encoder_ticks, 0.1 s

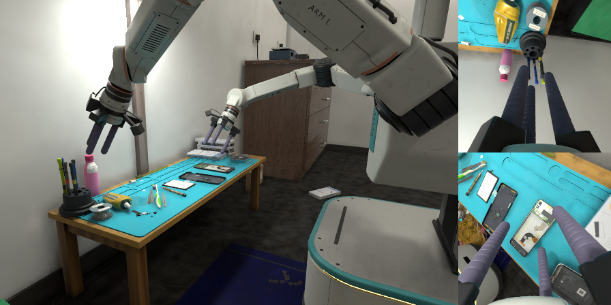R joints 108 48 54 77 125 57 -89, 742 -251 375, 23 54 -81, 97 -21 13, 85. L joints 136 27 23 87 -56 -45 73, 785 307 475, 49 11 -86, -34 94 -8, 32. Torso joints 170. Camera 137 817 652, 43 -87 -24, -89 -45 1
3271,2593,2663,2929,3471,2694,1030,85,3592,2351,2314,3036,1410,1536,2881,32,170

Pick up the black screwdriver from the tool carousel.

3272,2593,2663,2929,3471,2695,1031,85,3556,2336,2299,3015,1322,1590,2864,32,170
